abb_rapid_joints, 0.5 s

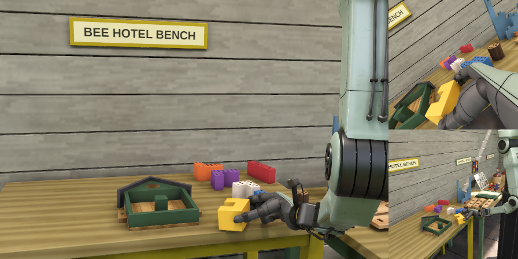R joints 96 -23 84 98 -42 -38, 252 -321 47, 91 -22 -34, -24 -97 -1, 95, tips 18 -2 149, 30 112 150, 8 112 150, -14 48 73. Torso joints 824. Base. Camera 283 715 460, 11 -98 -18, -99 -11 2
MoveAbsJ [95.9,-23.4,84.0,98.1,-41.9,-37.7], vmax, fine, tool0;
g_MoveTo 95.0;
Set_thumb [18.5,-2.3,149.2];
Set_index [30.3,111.6,150.2];
Set_middle [8.0,112.0,149.8];
Set_ring [-13.6,48.3,73.2];
Set_torso [823.8];
Set_base [0.0,0.0,0.0];

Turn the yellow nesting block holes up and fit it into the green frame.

MoveAbsJ [82.9,-26.1,98.0,67.1,-26.1,-8.6], vmax, fine, tool0;
g_MoveTo 80.3;
Set_thumb [20.3,27.6,150.3];
Set_index [29.4,96.2,151.0];
Set_middle [7.9,96.4,148.7];
Set_ring [-13.7,49.9,69.0];
